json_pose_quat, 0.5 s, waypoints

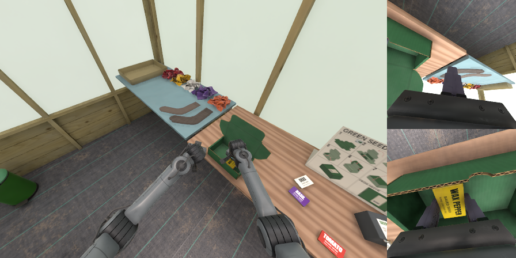R 678 -225 32, 14 -15 -98, 72 70 0, 55. L 679 12 160, 65 -1 -76, 18 97 14, 0. Base. Camera 239 5 801, 68 4 -74, 6 -100 0
{"right": {"position": [0.678, -0.225, 0.032], "rotation": [0.097, 0.388, 0.916, -0.043], "gripper": 0.055}, "left": {"position": [0.679, 0.012, 0.160], "rotation": [0.347, 0.107, 0.931, 0.034], "gripper": 0.000}, "base": [0.000, 0.000, 0.000]}

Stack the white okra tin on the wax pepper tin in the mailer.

{"right": {"rotation": [0.097, 0.387, 0.916, -0.042], "gripper": 0.072}}
